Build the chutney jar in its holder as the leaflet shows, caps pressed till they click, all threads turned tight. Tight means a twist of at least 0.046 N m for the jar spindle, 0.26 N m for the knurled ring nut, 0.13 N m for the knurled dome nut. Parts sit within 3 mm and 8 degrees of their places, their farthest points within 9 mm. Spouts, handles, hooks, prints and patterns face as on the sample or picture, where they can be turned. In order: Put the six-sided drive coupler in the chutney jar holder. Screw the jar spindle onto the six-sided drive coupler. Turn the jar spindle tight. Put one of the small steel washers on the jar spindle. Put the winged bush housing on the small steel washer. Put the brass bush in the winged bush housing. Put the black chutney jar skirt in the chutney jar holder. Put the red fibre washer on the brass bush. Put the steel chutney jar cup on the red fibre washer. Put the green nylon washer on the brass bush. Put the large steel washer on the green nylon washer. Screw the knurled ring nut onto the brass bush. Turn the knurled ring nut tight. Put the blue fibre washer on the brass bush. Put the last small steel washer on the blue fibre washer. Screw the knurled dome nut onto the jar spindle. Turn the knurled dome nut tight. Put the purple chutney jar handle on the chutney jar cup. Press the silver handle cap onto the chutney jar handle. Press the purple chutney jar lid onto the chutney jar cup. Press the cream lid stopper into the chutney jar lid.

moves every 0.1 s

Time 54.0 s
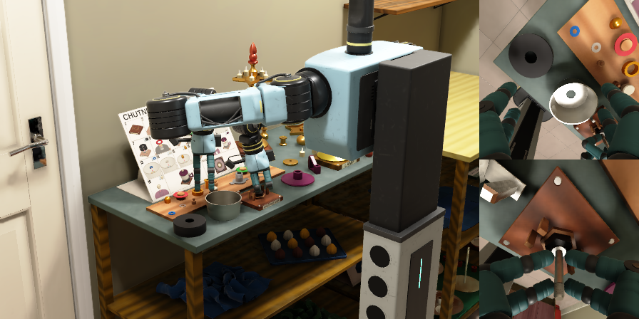C522 R520717735525597501496500600008t519488609i519513609m481512609r481488609e570645773 L477692701500600500491500600101t518559631i519441631m481441631r481559631e465624627

Rt500505500i500495500m500495500r500505500
Rt500505500i500495500m500495500r500505500
Rt500500499i500500499m500495500r500505500
Rt500499499i500500499m500496500r500505500
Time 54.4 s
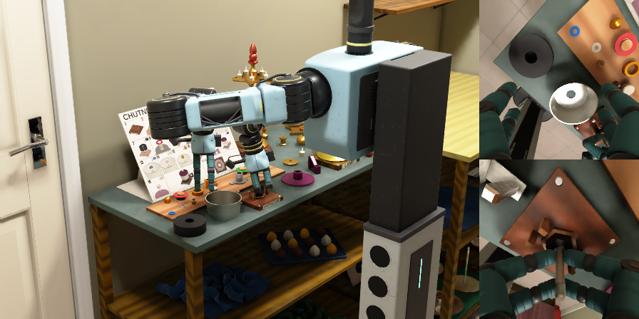C522 R520717734525597501496500600005t519490610i519511610m481507609r481493609e570645773 L477692701500600500491500600101t518559631i519441631m481441631r481559631e465624627

Rt500505496i500493495m500496497r500504497
R501500500t500509494i500488491m500491491r500509491
Rt500512491i500484487m500487487r500513487
R501500500500502500500r500512489
R501501498500511500500m500489490
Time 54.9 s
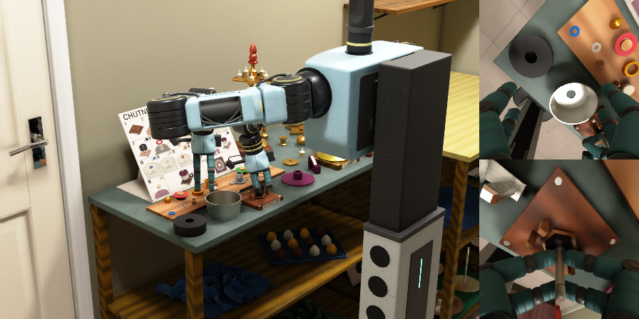C522 R520717734525597501497500600005t519490609i519511609m481505607r481495607e570645773 L477692701500600500491500600101t518559631i519441631m481441631r481559631e465624627

R500502496500524500500r500511491
R499503494500542500500
R498503492500556500500
R497503492500559500500
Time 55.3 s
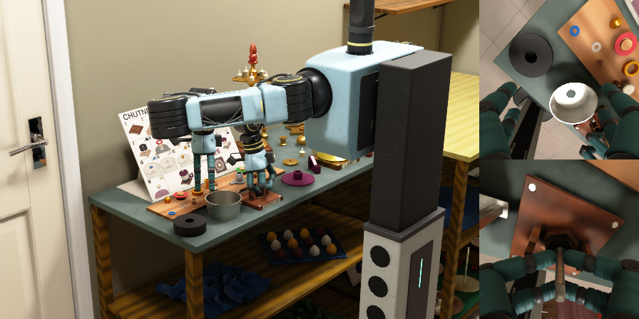C522 R520717732522597491540500592005t519490609i519511609m481505607r481495607e572647773 L478692701500600500491500600101t518559631i519441631m481441631r481559631e465624627

R496503493500555500500e516515503
R497502495499547499500
R497502495499541499500
R497502496499538500500
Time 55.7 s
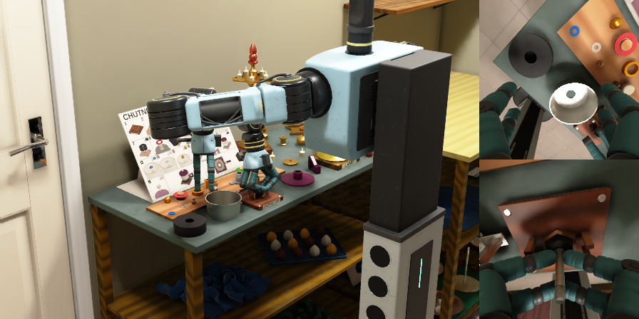C522 R518717730515597480580500561005t519490609i519511609m481505607r481495607e577651775 L477692701500600500491500600101t518559631i519441631m481441631r481559631e465624627

R497502497500536500500
R497502497500536500500
R496502498500536499500
R496502499499536499500
